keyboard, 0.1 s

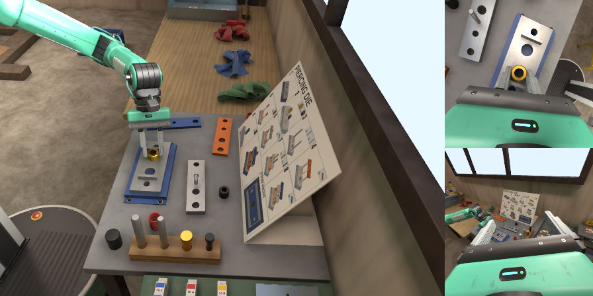R -310 259 238, 83 15 53, 55 -11 -83, 110. L -164 620 626, 9 89 -46, -98 0 -18, 34. Camera 671, 4 69 72, 100 -5 0

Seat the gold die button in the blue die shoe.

L> z9
